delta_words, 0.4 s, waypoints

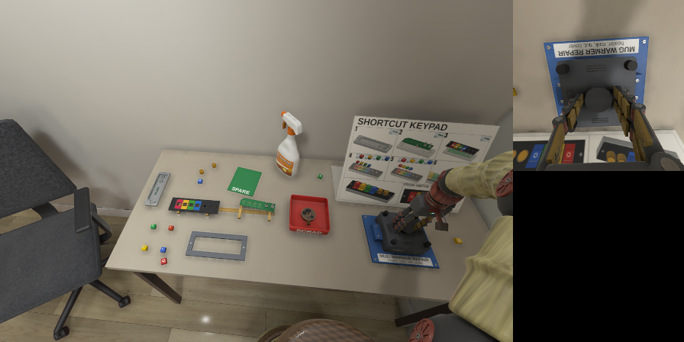R 558 790 389, 0 100 1, -99 0 10, 59. Base. Camera 878, 0 77 64, 100 0 0

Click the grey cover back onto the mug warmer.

R right 1 up 32 away 1 tipaway 0 open 20 B500500500
